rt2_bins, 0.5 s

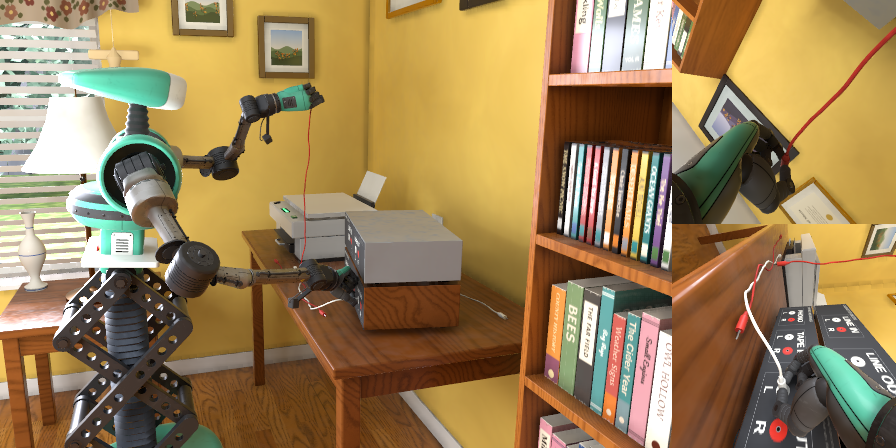R 587 -220 819, 75 -2 -66, 20 96 19, 1, tips 19 35 107, 19 57 108, 6 45 63, -10 43 56, -22 41 50. L 567 110 1376, 76 60 27, -62 79 -1, 1, tips 17 -34 107, 18 -57 108, 6 -45 63, -10 -43 56, -22 -42 51. Base. Camera 48 -1669 1380, 30 93 -22, 95 -31 0

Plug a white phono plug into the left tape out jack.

0 122 131 129 128 128 128 255 128 128 128 128 128 128 128 128 128 128 128 128 128 128 128 128 128 128 128 128 128 255 128 128 128 128 128 128 128 128 128 128 128 128 128 128 128 129 128 128
